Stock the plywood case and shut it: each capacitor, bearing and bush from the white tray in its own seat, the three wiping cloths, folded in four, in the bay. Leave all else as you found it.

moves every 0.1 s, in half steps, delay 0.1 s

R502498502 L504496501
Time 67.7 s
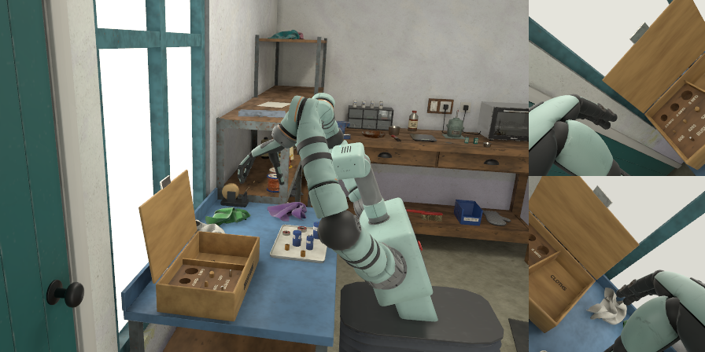C516 R525594623500600500401500516080t513490603i518589604m503590605e569586681 L503585530500600500599500484081t513510603i518411604m503410605e548598485

R504492501 L506490501
R508478500500500502500e516478499 L508478500500500502500e514478497
R510464500e529456500 L510464500e523460493
R514450499e530444498 L514450499e526446495
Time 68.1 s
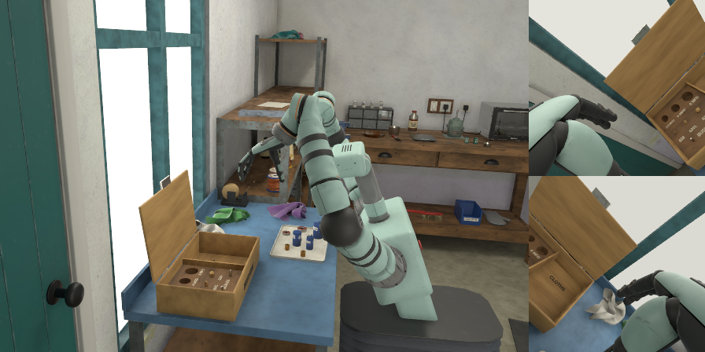C516 R526590623499600500401499516080t513490603i518589604m503590605e573581681 L504580530499600500599501484081t513510603i518411604m503410605e551593485

R510446500e526444495 L512444500500500502500e520444500
R502448502e523446493 L504446501e515444503
R498456500e518450497 L498456502e513450502
R498460502500500502500e514454497 L498460502e512452500
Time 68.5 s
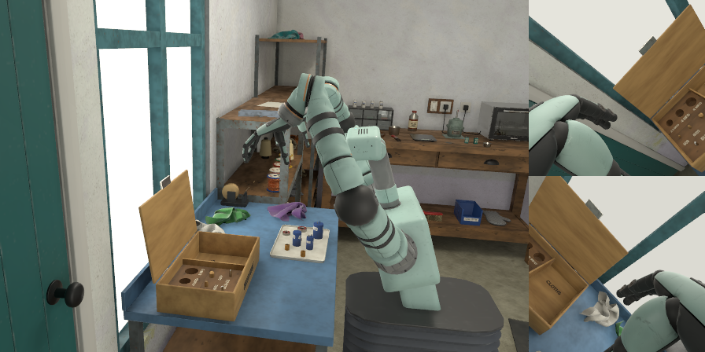C516 R527579622499600500401499516080t513490603i518589604m503590605e579568679 L506569530499600501599501484081t513510603i518411604m503410605e556580484

R500458502e514454499 L500458500e512454500
R502458502e514454497 L504456499e510454500
R502458502e511454496 L504458501e510454500
R502460502e509456496 L500460502e509454502
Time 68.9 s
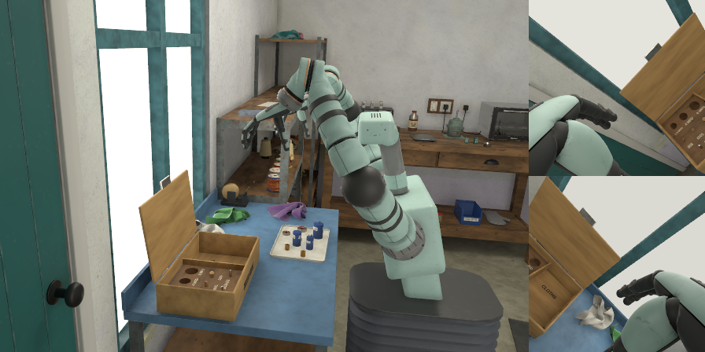C516 R527570623499600501401499516080t513490603i518589604m503590605e583557679 L505560530499600501599501484081t513510603i518411604m503410605e559569484

R500460502e511456496 L498458502e507454505
R498462502e509458496 L498462502e507456503
R498462502500500498500e509458494 L500462502e507458503
R498462500e509458494 L500462502500500500500e505458503
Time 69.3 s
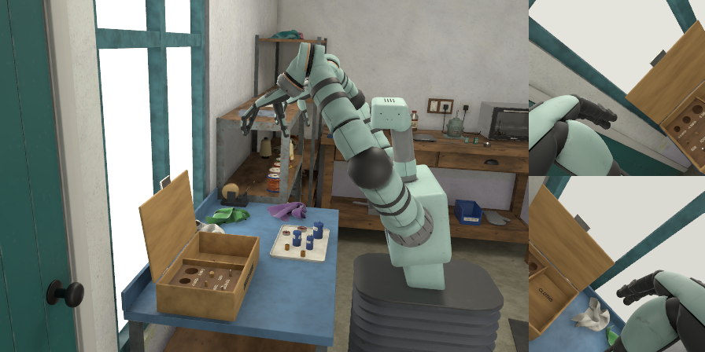C516 R526561623499600501401499516080t513490603i518589604m503590605e586547678 L505552530499600500599501484081t513510603i518411604m503410605e561560485

R498466500e507460496 L498466500e505460503
R498474502e506464501 L498474502500500498500e504464499
R498486502e502476502 L498486502e500476500
R498496502498500498500e500492500 L498496502
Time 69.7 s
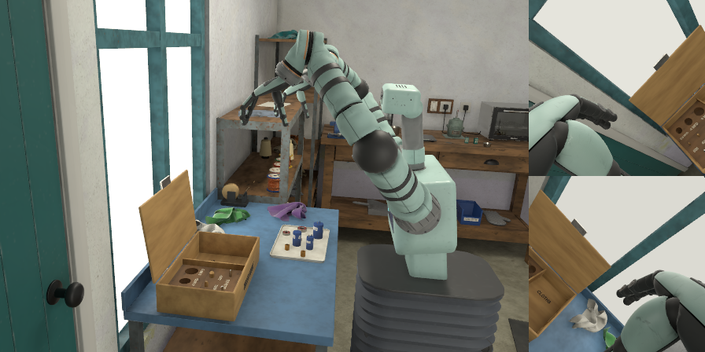C516 R526556623500600501401500516080t513490603i518589604m503590605e587540677 L504547530500600500599500484081t513510603i518411604m503410605e563552484

Re498502500
hold
R504494501500500502500
hold
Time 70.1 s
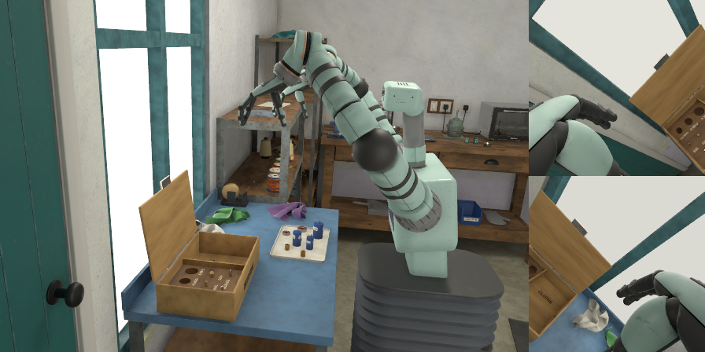C516 R525557623500600500401500516080t513490603i518589604m503590605e587540677 L503548530500600500599500484081t513510603i518411604m503410605e562552484

B500502502
R504494501 L504494501 B501511508
B501523517
B502535527
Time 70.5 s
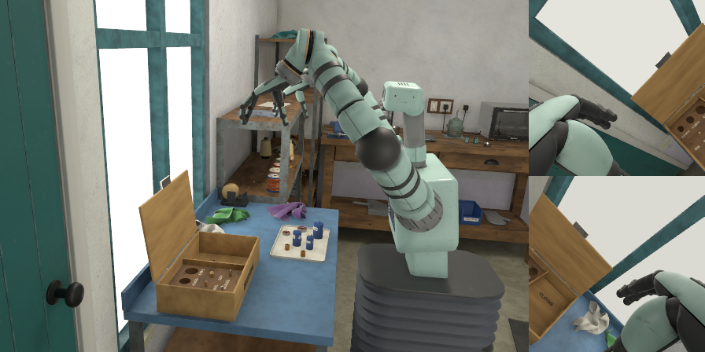C516 R523557618500600499401500514080t513490603i518589604m503590605e584540671 L504546525500600499599500486081t513510603i518411604m503410605e564552478

B502545536
B502554542
B502560546
B502563548
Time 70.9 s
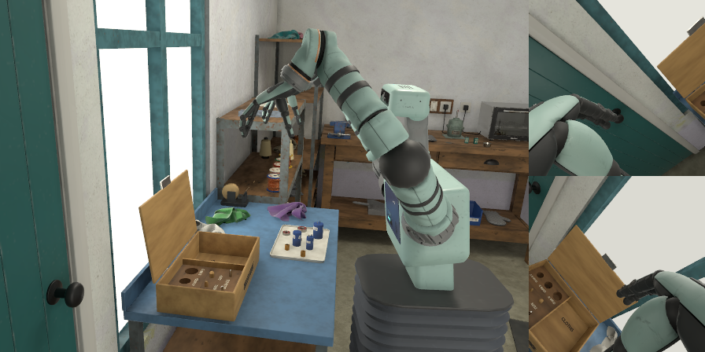C516 R515557579500600500400500501080t513490603i518589604m503590605e569539643 L507547485500600500600500499081t513510603i518411604m503410605e574552448

B502563548
B502560547
B502554543
B502547536
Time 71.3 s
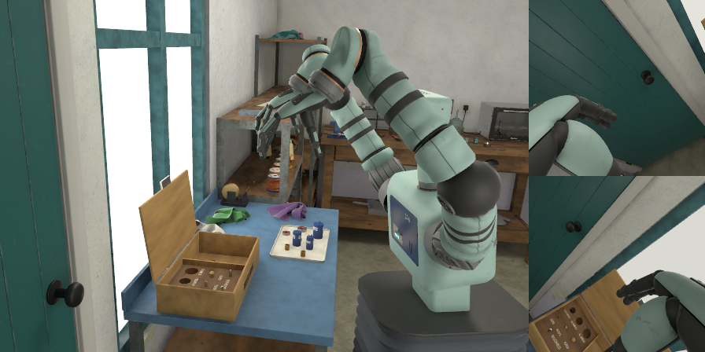C516 R513557537500600500401500487080t513490603i518589604m503590605e557540608 L519547442500600501599500513081t513510603i518411604m503410605e589552416

B502538529
B501526520
B501513510
hold
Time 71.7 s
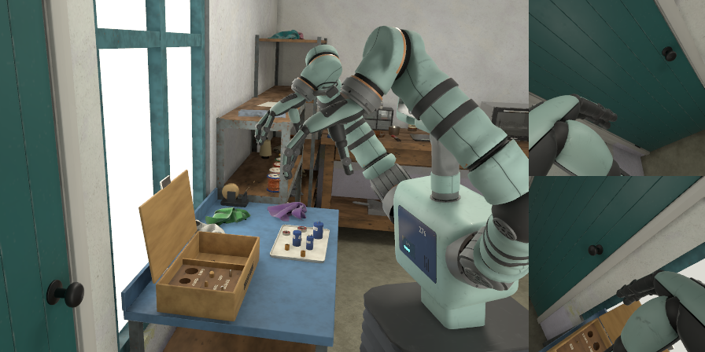C516 R514556517500600500402500481080t513490603i518589604m503590605e554540592 L526547423500600501598500519081t513510603i518411604m503410605e597552402

hold
hold
hold
hold
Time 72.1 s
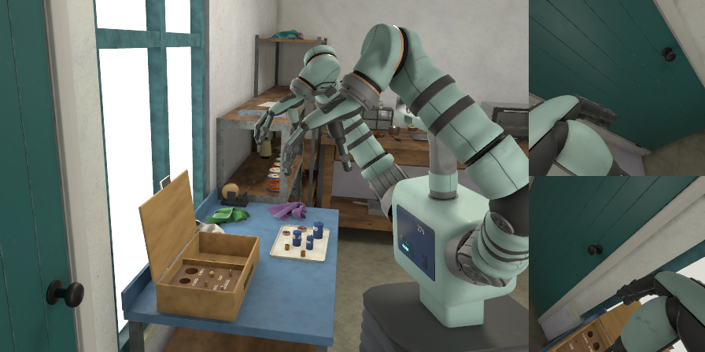C516 R513557520500600500402500481080t513490603i518589604m503590605e553540591 L525547425500600500598500519081t513510603i518411604m503410605e597552402

hold
hold
hold
hold
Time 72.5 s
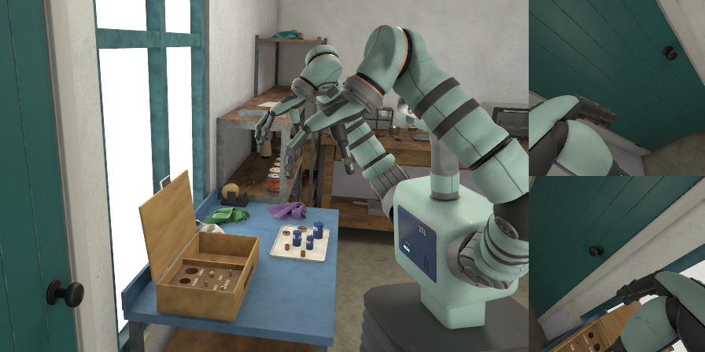C516 R514557518500600500402500481080t513490603i518589604m503590605e553540591 L526547424500600500598500519081t513510603i518411604m503410605e597552402

R501498504
R502502500497502496500
R500510500492506491500
R498518502485510487500
